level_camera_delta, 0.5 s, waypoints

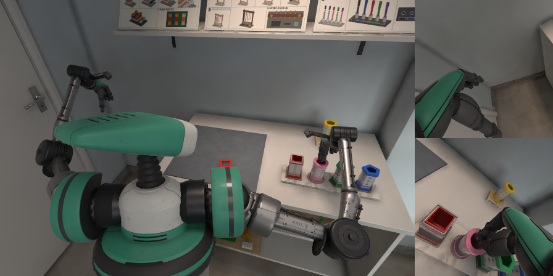R 439 649 717, 0 100 0, 32 0 95, 0, tips 15 42 124, 24 49 125, 5 49 124, -10 41 61, -21 40 55. L -507 498 991, 0 100 0, 0 0 -100, 96, tips 15 12 123, 21 -106 124, 4 -106 125, -13 -107 122, -28 -104 102. Base. Camera 784, -3 59 81, 100 5 0

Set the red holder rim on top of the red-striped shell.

R499491500500500500538t498468501i505532503m500533503r500500503l500500503 L500500500 B500500500
